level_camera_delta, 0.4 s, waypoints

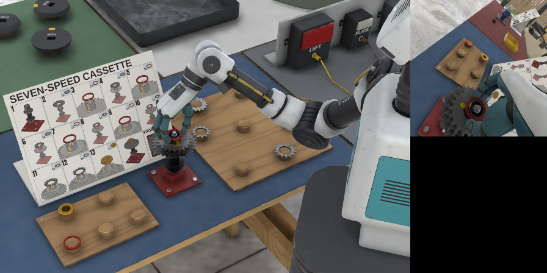R -43 1141 1347, -1 100 -2, -83 -2 -55, 37, tips 15 20 124, 23 72 125, 6 73 125, -10 41 60, -22 41 55. Base. Camera 1296, 2 65 76, 100 -3 0

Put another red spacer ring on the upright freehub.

R500503501499500499485t501505500i500498500m500498500r500500500l500499501 B500500500
